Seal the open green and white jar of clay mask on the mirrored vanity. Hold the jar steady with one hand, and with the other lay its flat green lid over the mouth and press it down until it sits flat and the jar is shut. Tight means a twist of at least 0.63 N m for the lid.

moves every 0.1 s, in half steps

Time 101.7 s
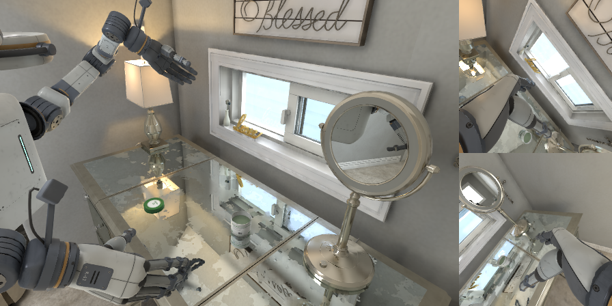C527 R467591338532548581587519454096t515488623i521606624m504606625r487607622l472604602e379609299 L471536463588543478498458409096t515512623i521394624m504394625r487393622l472396602e388536494

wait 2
Li501500500r500511501l500502501
Li502500500m501500500r500542494l502524507
Li502500500m502500500r502563467l506554496
Lr503551448l507561468
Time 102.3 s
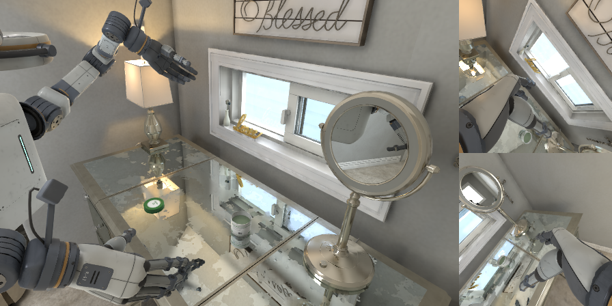C527 R467591338532548581587519454096t515488623i521606624m504606625r487607622l472604602e379609299 L471536463588543478498458409096t515512623i523395624m505394625r488437614l474423609e388536494

Ll505539455
Ll501511465
Ll500499484
Lr500499495l500499494
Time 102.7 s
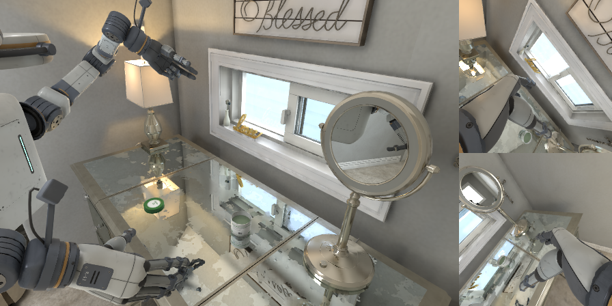C527 R467591338532548581587519454096t515488623i521606624m504606625r487607622l472604602e379609299 L471536463588543478498458409096t515512623i523394624m506394625r490461571l478461563e388536494

Ll501500497
Ri501500500r500489501l500498501 L500500500
Ri502500500m501500500r500458494l502476507
Ri502500500m502500500r502437467l506446496
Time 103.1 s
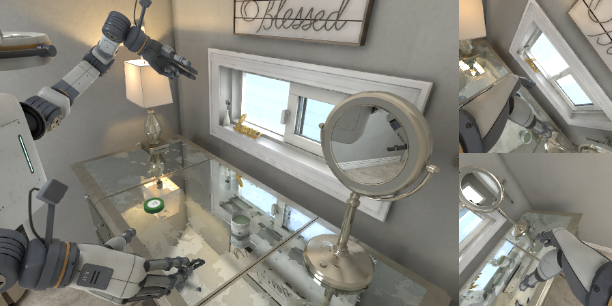C527 R467591338532548581587519454096t515488623i522605624m504606625r487590622l472598605e379609299 L471536463588543478498458409096t515512623i523394624m506394625r490460566l479461560e388536494

Rm502500500r503449447l507439468
Rr502477457l505461455
Rl501488464
Rr500500496l500500486
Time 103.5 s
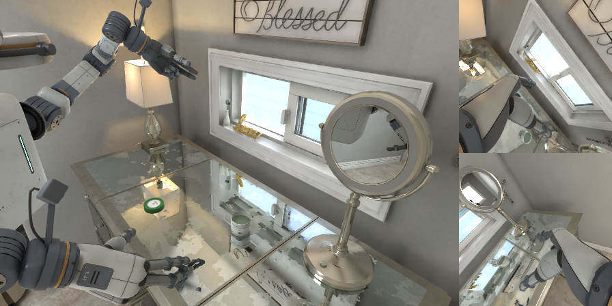C527 R467591338532548581587519454096t515488623i523606624m506606625r490540571l479538566e379609299 L471536463588543478498458409096t515512623i523394624m506394625r490460566l479461560e388536494

Rr500500498l501500497
R507506509r500500498l501500498 L497514497501500504500
R516516525498498499500r500500498 L491538490504500512500
R528528544496498501500r500500498 L485568484506500524500
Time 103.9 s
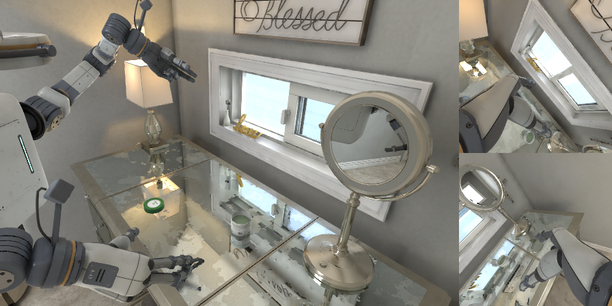C527 R469593341532549581587519455096t515488623i523606624m506606625r490540569l479538562e380610300 L470540462586547479500459409096t515512623i523394624m506394625r490460566l479461560e389536494

R541538562494498500500r500500498l500501499 L477592477508502531500
R549544571492498499500 L472608473508502535500
R546544572492498497500r500500498l500501499e537518550 L471608474510502538500e518500492
R545546574492496497500r500501499e535518555 L467610475510502538500e522496487
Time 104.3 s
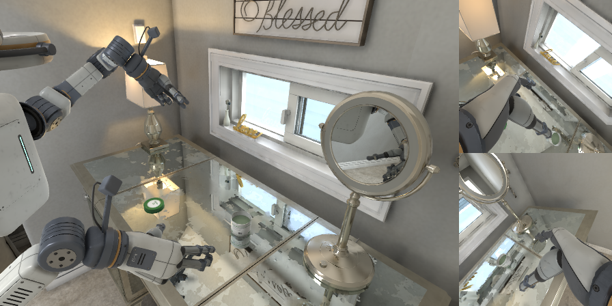C527 R478602355530553579588516456096t515488623i523606624m506606625r490540567l479539560e389613309 L463563456571568482508466406096t515512623i523394624m506394625r490460566l479461560e393537493

R544546571492496497500e531514554 L466606477510502536500
R544548571493496495500 L464608476510502538500
R543552573494496493500 L461610477510502538500
R543552573494496493500 L459610479510502538500
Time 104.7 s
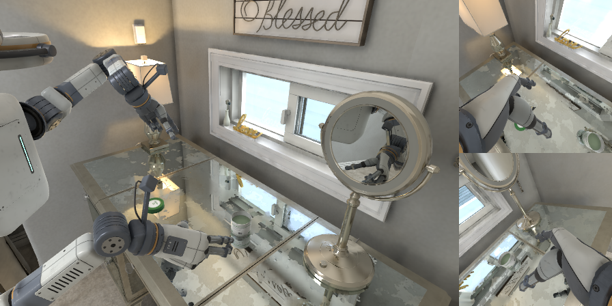C527 R488613371529556578590511458096t515488623i523606624m506606625r490540566l479539560e395615320 L454588452550586487515477404096t515512623i523394624m506394625r490460566l479461560e400538489

R542552571494494493500 L456606480510502538500
R540554572495492492500 L456606480510502536500e551512465
R539554569495492492500e530484528 L457606482508502535500e552518462
R537554569495492492500e539470516 L457606484508502535500e553528460
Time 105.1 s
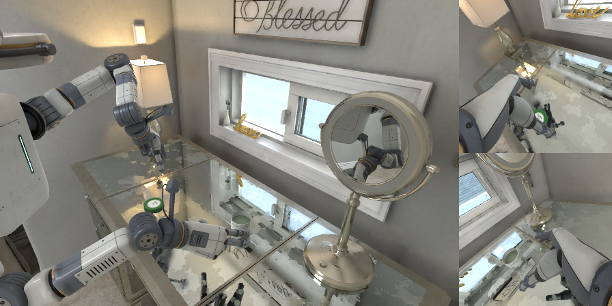C527 R497625387527558577593505464096t515488623i523606624m506606625r490540566l479539560e401614330 L444611448525597493518489402096t515512623i523394624m506394625r490460566l479461560e411541482

R537556569495492490500e538472531 L459610485510502536500
R529546560495494490500 L466592488508504531500
R521536548496496492500 L473574492504504523500
R513522528498498495500 L484544496503502514500
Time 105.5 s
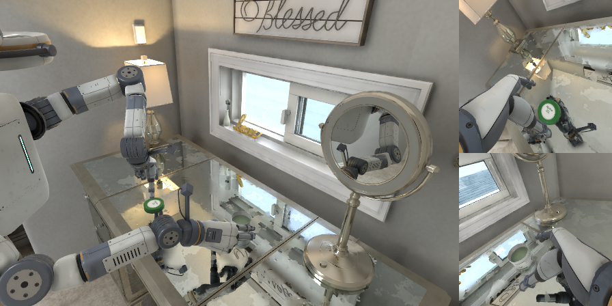C527 R503635400527559576595497468096t515488623i523606624m506606625r490540566l479539560e408609338 L435632445503600499518499402096t515512623i523394624m506394625r490460566l479461560e421550474

L494518498
hold
R500500500
hold
R500500500
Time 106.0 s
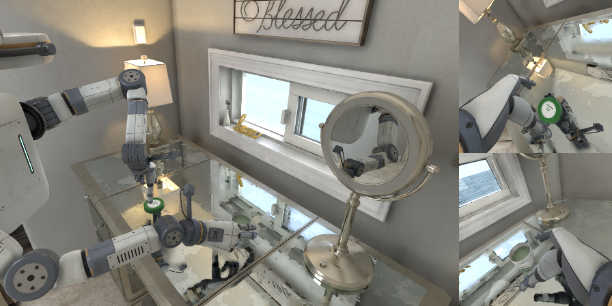C527 R504636401528559576595496469096t515488623i523606624m506606625r490540566l479539560e408609340 L434634445500600500517500402096t515512623i523394624m506394625r490460566l479461560e422551472

hold
hold
R502502501t500501500i500499500m500499500 L500504500t500499500i500501500m500501500
R511512510t500510501i500492501m500490500 L501522496t500496501i500505501m500502500
R520524522 L503542492t500484504i500511503m500509501r500500498l500500498
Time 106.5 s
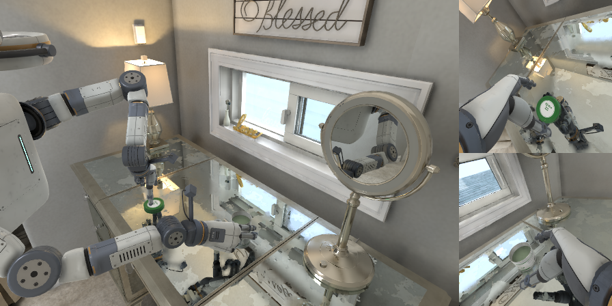C527 R506638403528559576595496469092t515493624i523600625m506601625r490540566l479539560e409608341 L434638444500600500517500402096t515510624i523398625m506395625r490460566l479461560e423552472

R523530532t500507501i501493501m500495500 L502550494t500493502i500504501m500502500r500500499l500500499e512538490
R519528535t500502501i500498500m500499500e527464548 L501546496t500501500i501499500m500502500e508544496
R514520531t500510502i500494501m500495500r500500498l500500498e525460543 L501534498r500500501l500500501
R512512519t500502501i500499500m500498500r500500499l500500499e517468536 L500524500t500504499
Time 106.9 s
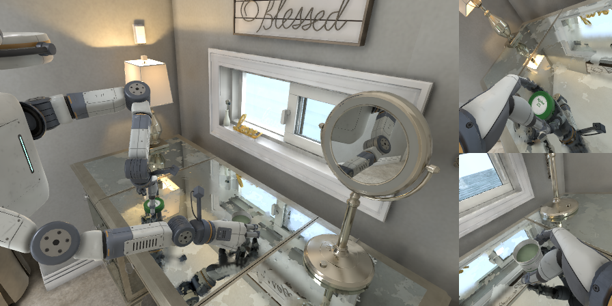C527 R509643410527559576595496469078t515502626i523594626m506595625r490540566l478539559e414601351 L434646444500600501517501402093t515507625i524399626m506399625r490460566l479461559e425560470

R507508509t500510501i500495501m500494500r500500498l500500498 L500512500
Rt500495499i500502500m500501500r500500501l500500501
Rm500502500
Ri500503499 Lm501500501
